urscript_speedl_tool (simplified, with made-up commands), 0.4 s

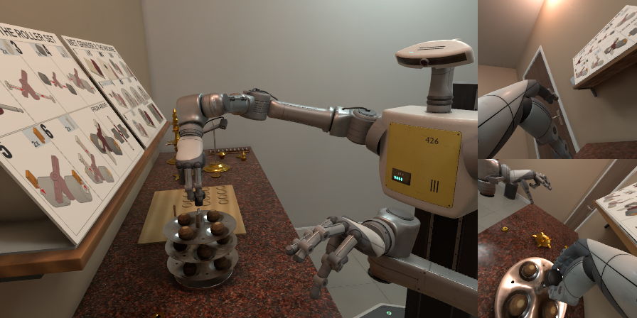R -124 320 826, 0 100 0, -6 0 -100, 29, tips 15 28 134, 26 74 135, 6 73 135, -12 46 60. L 90 321 464, -76 46 -45, 27 87 42, 104, tips 9 10 133, 25 -111 135, 7 -113 136, -11 -44 71. Base. Camera 558, -1 27 96, 100 5 0

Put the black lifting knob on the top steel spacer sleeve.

right: speedl(in_tool([-0.002, 0.002, 0.037, 0.00, 0.00, 0.00]), a=5)
right: rq_move(219)
right: set_thumb([0.000, 0.000, 0.000])
right: set_index([0.000, 0.000, 0.000])
right: set_middle([0.000, 0.000, 0.000])
right: set_ring([0.000, 0.000, 0.000])
left: speedl(in_tool([0.000, 0.000, 0.000, 0.00, 0.00, 0.00]), a=5)
left: rq_move(0)
left: set_thumb([0.000, 0.000, 0.000])
left: set_index([0.000, 0.000, 0.000])
left: set_middle([0.000, 0.000, 0.000])
left: set_ring([0.000, 0.000, 0.000])
set_base([0.000, 0.000, 0.000])
